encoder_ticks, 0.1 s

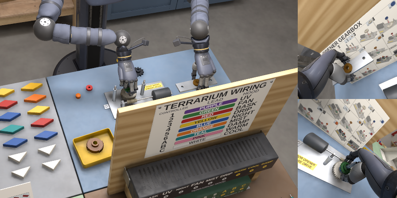R joints 83 34 -90 103 45 -78 79, 593 -105 79, 3 -1 -100, 100 -8 3, 42, tips 15 16 124, 24 73 126, 6 73 125, -10 42 57, -22 41 52. L joints 93 12 -76 46 63 -69 30, 768 103 222, 2 0 -100, -100 7 -2, 39, tips 17 -19 124, 24 -73 126, 6 -72 126, -10 -43 56, -22 -42 51. Torso joints 624. Camera 1674 -745 1571, -52 36 -78, 43 89 13
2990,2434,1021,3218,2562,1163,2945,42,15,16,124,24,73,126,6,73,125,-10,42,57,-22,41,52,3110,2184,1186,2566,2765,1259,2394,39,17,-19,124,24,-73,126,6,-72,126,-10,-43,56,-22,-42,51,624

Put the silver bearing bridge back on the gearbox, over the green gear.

2990,2434,1021,3219,2562,1163,2946,49,15,12,124,24,78,126,6,78,125,-11,42,58,-21,41,52,3111,2184,1186,2568,2766,1257,2394,24,17,-39,119,23,-62,123,7,-65,123,-10,-43,56,-22,-42,51,624
